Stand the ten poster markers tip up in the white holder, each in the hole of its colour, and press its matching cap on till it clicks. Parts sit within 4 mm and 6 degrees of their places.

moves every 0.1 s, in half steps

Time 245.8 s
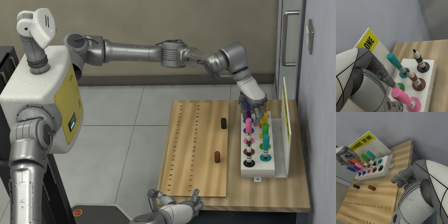C539 R480774495482532593594534506104t509490633i525612635m506613635r489613631e381772442 L545781580496600498438499578020t514475634i516425635m507452580r490457571e480764665

L464442486t500499500i500499500
L432458470501500499500
L411492461503500497500
L408526458501500496500
L411554461500500497500
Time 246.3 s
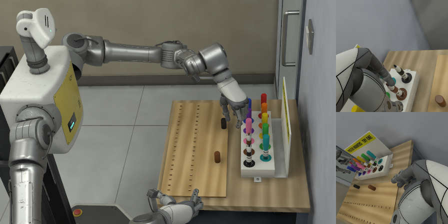C539 R480774495482532593594534506104t509490633i525612635m506613635r489613631e381772442 L527778572499600499438500578019t515474634i516425635m507452580r490457571e480765665

L421570465501500499500
L435580473501500499500
L451580479
L471572490
L487558496501500499500
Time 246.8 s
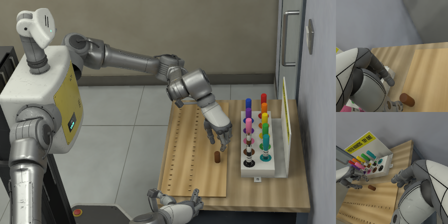C539 R480774495482532593594534506104t509490633i525612635m506613635r489613631e381772442 L514798566500600500437500578019t515474634i516425635m507452580r490457571e475780664

L496534502
hold
hold
hold
L497512503499502501500t500497500i500503500
L497526503t501496500i500505500
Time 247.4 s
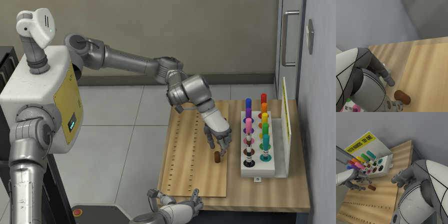C539 R480774495482532593594534506104t509490633i525612635m506613635r489613631e381772442 L514802566500600500438500578017t515473634i516426635m507452580r490457571e473783665

L497530503t501496500
L497522503t500496500i500505500
L499510501499500499500t500497500i500505500
Lt500497500i500505500
Lt501497500i501505500
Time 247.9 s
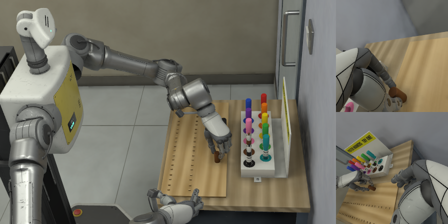C539 R480774495482532593594534506104t509490633i525612635m506613635r489613631e381772442 L514806566500600500438500579009t516468634i517433636m507452580r490457571e472786665

L497498503t500499500i500501500
Li500502499m499501499r500500499
Lm500501498
Lt500497499i500503499r500500498
Lm500500498
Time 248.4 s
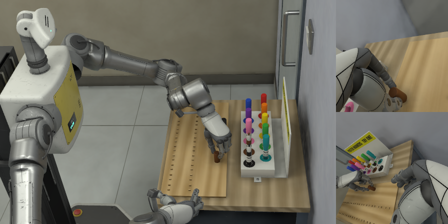C539 R480774495482532593594534506104t509490633i525612635m506613635r489613631e381772442 L514806566500600500438500578008t516468634i517434635m507453578r490457569e471786665

hold
hold
L499472501
L499444501
L503416503
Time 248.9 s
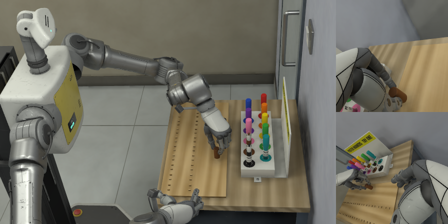C539 R480774495482532593594534506104t509490633i525612635m506613635r489613631e381772442 L514799566500600499438501578008t516468634i517434635m507453577r490457569e473783665

L509404503
L528398502
L550406502
L565414503
L574424503
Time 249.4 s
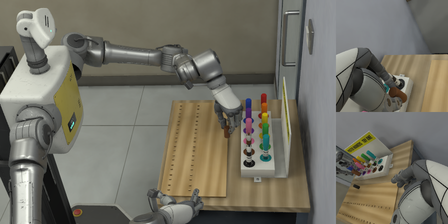C539 R480774495482532593594534506104t509490633i525612635m506613635r489613631e381772442 L526776566500600500438500579008t516468634i517434635m507453577r490457569e480767661

L582444503499500499500
L586470504
L567502505
L540524504
L516524504
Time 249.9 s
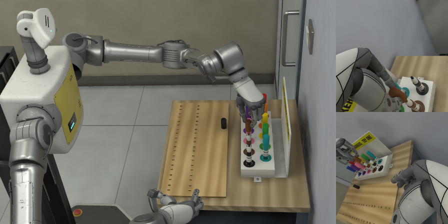C539 R480774495482532593594534506104t509490633i525612635m506613635r489613631e381772442 L542773566499600499438500579008t516468634i517434635m507453577r490457569e482758654

L502510504
L497500503
hold
L499502501t500498500i500502500
L499510501t500499500i500501500
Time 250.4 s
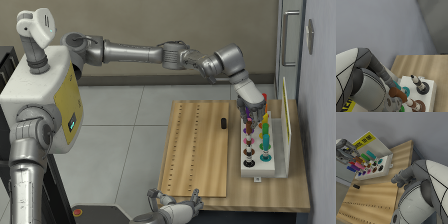C539 R480774495482532593594534506104t509490633i525612635m506613635r489613631e381772442 L542775566500600499438501579008t516468634i517434636m507453577r490457569e482759655

L499522501497500500500t500501500i500499500
L497534503
L497542503t500501500i500499500
L497532503t500501500i500498500
L497520503t500503500i500496500
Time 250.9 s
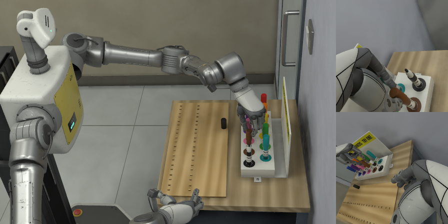C539 R480774495482532593594534506104t509490633i525612635m506613635r489613631e381772442 L542783566500600498438501579010t515469634i517433636m507453577r490457569e481765656

L497506503500500500500t499506500i499492500m500500501r500500501
L497496503t499504500m500500502
L499468501m500500502r500500502
L497446509e508464500
L483442539m500500501
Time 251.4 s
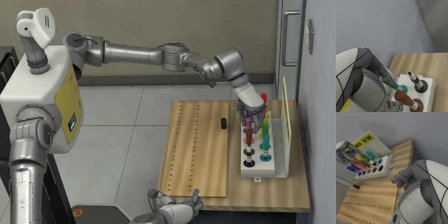C539 R480774495482532593594534506104t509490633i525612635m506613635r489613631e381772442 L542779567500600498438501579019t515474634i516425636m507453579r490457571e481762656

L467456573
L457478599
L454498608501500501500
L454522605
L457540599
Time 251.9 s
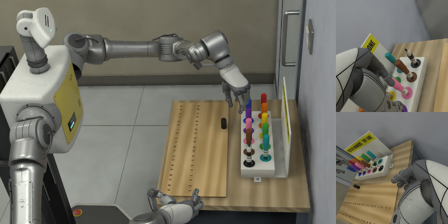C539 R480774495482532593594534506104t509490633i525612635m506613635r489613631e381772442 L532776591501600499438502578019t514474634i516425636m507453580r490457571e477765677

L459556593501500501500
L462566588
L467576573
L474580558
L484574535
